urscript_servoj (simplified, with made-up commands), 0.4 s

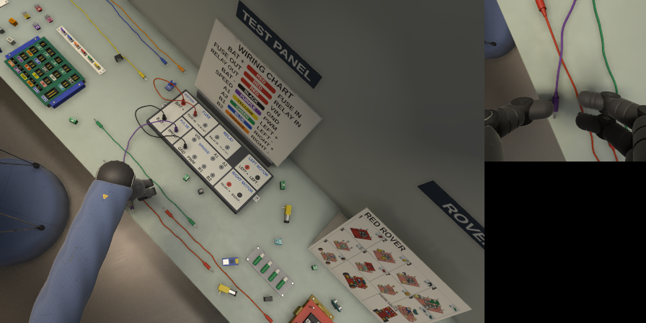R joints 90 71 -105 120 -73 -7 148, 586 -442 55, 3 6 -100, 98 -19 2, 28, tips 0 -26 159, 15 24 160, -15 25 160. Torso joints 722. Base. Camera 619 -747 1277, 28 17 -94, 83 -53 15
servoj([1.5681, 1.2478, -1.8324, 2.0955, -1.2735, -0.1209, 2.5819])
rq_move(208)
set_thumb([0.000, -0.026, 0.159])
set_index([0.015, 0.024, 0.160])
set_middle([-0.015, 0.025, 0.160])
set_torso([0.722])
set_base([0.000, 0.000, 0.0000])

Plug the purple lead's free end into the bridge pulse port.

servoj([1.5715, 1.2260, -1.8687, 2.1066, -1.3110, -0.1626, 2.6098])
set_middle([-0.015, 0.024, 0.160])
set_torso([0.720])
